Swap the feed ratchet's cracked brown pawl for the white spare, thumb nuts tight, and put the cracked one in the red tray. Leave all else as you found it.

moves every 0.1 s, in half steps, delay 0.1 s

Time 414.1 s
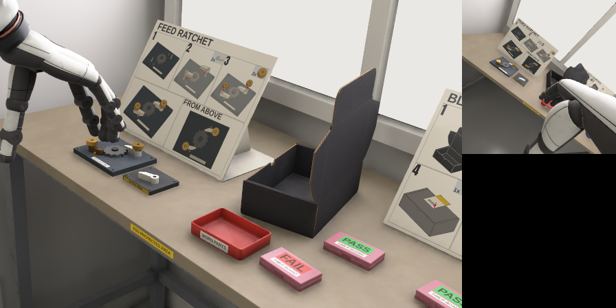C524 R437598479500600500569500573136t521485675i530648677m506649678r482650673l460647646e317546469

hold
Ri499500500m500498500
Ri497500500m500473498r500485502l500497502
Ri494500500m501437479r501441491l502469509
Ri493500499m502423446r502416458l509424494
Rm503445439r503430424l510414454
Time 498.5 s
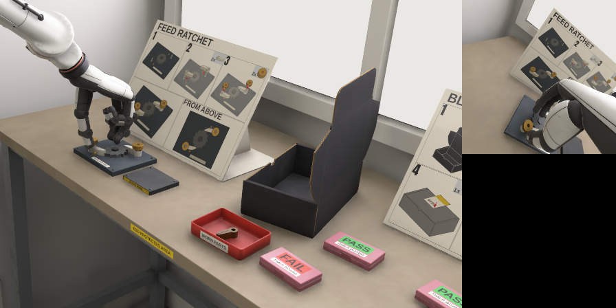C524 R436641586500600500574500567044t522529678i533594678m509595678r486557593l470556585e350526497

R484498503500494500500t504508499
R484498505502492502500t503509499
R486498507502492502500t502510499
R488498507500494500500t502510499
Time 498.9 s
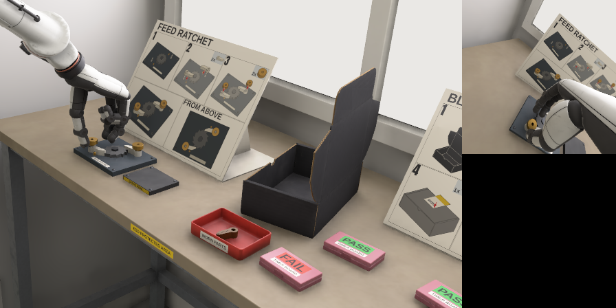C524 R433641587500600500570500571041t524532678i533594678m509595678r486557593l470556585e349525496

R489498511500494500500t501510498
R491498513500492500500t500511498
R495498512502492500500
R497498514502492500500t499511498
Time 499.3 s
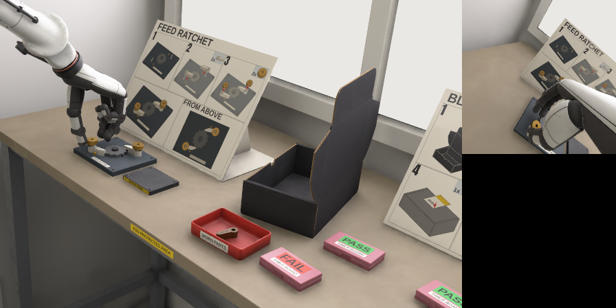C524 R430641589500600499566500575038t525535677i533594678m509595678r486557593l470556585e349525497

R499498514500492500500t498511498
R503498514500492500500
R505496512502492500500t496509498
R507496510502492500500t495508498
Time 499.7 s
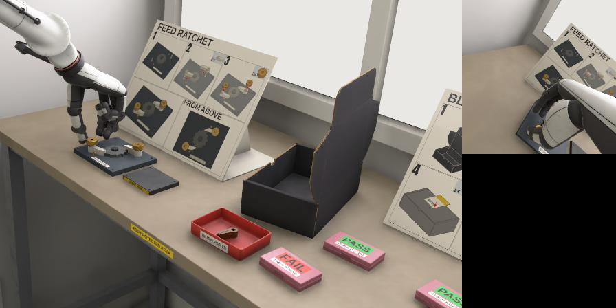C524 R429641592500600500562500578033t526540677i533594678m509595678r486557593l470556585e350526498

R509496509500492500500t494505498
R510498507500492500500t494502499
R512498505500490500500t493499500
R514498501500490500500t493498500
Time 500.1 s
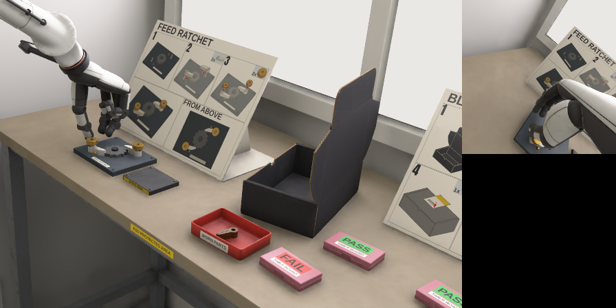C524 R431641595500600500558500582028t525546675i533594678m509595678r486557593l470556585e352528500

R514498499502492500500t492497500
R514498495502492500500t492495500
R512496495500492500500t494493501
R512498493500492500500t495491502
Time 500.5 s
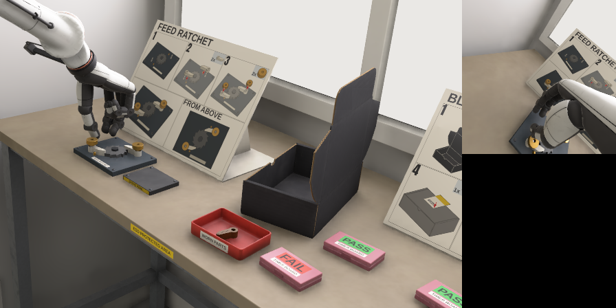C524 R433641596500600500552500585027t520546675i533594678m509595678r486557593l470556585e354529500

R509500489500492500500t497491502
R509502487500492500500t498490502
R507502486500490500500t498489502
R505502484500490500500t498487502
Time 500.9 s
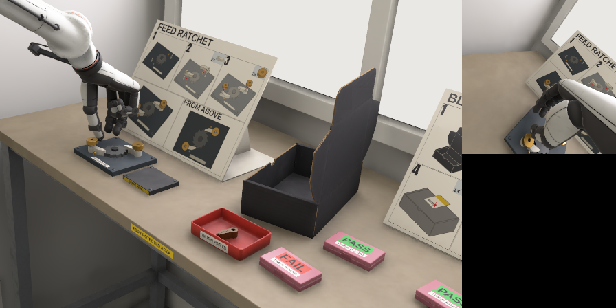C524 R436641595500600500547500588028t519545675i533594678m509595678r486557593l470556585e356530501

R501502482500492500500t499486502
R499502482500492502500t501487502
R495502482498492502500t503489502
R493502484498492502500
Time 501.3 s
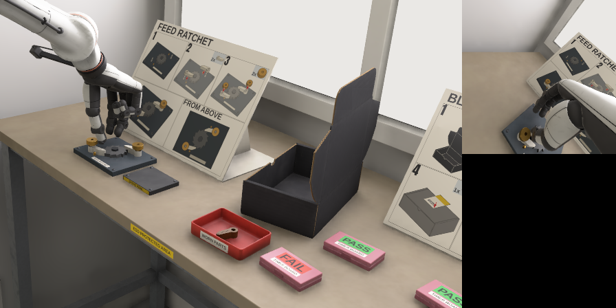C524 R437640592501600500541499591035t516538676i533594678m509595678r486557593l470556585e357530499

R491502487500492502500t505495501
R489502487500494500500t506500500
R489500489500494500500t506502500
R487498491500492500500t505504500
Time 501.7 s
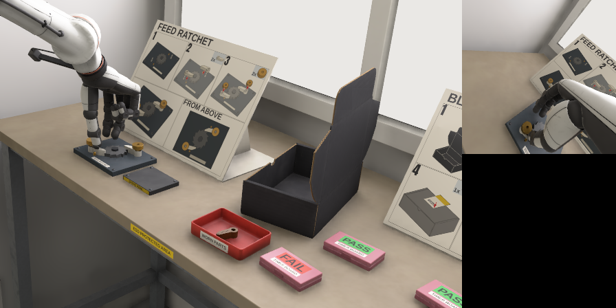C524 R435641590500600500536500593043t519530678i533594678m509595678r486557593l470556585e357529498

R487498491500492502500t504506499
R486498493500492502500t504507499
R484498497500494500500t504507499
R482498501500494500500t503507499
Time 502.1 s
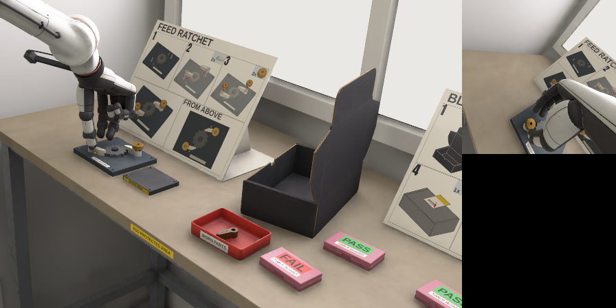C524 R433641588500600500530500595040t521534677i533594678m509595678r486557593l470556585e357529497

R482498503500492500500t503507499
R484498505500492502500t503508499
R486498507500492502500t503509499
R487498509500492500500t503510499
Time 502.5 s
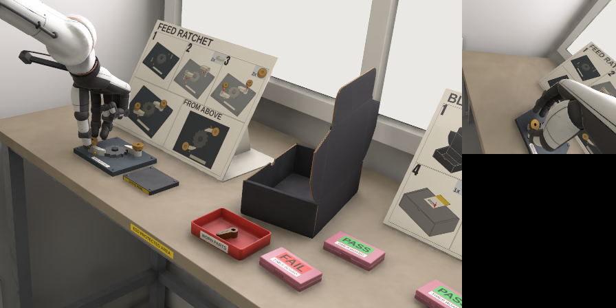C524 R430641588500600500524500597039t522534677i533594678m509595678r486557593l470556585e356528497

R489498511500494500500t502511498
R491498511500494500500t501512498
R493498512502492500500t499511498
R495496514502492500500t497510498
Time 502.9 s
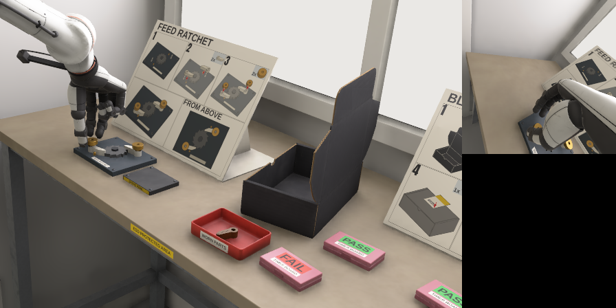C524 R427641590500600499519501598036t525537677i533594678m509595678r486557593l470556585e356529498

R499496514500492500500
R503496512500492500500t495506498
R505498512500492498500t494503499
R507498510500492498500t494501499
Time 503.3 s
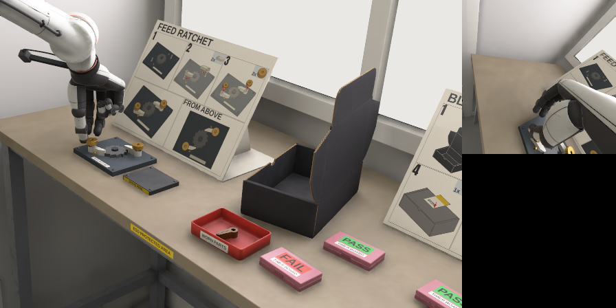C524 R426641593499600500513500599029t525545676i533594678m509595678r486557593l470556585e357530500

R509498509502490500500t493499500
R510498507502490500500t493497500
R512498503500492498500t492496500
Rt493494501
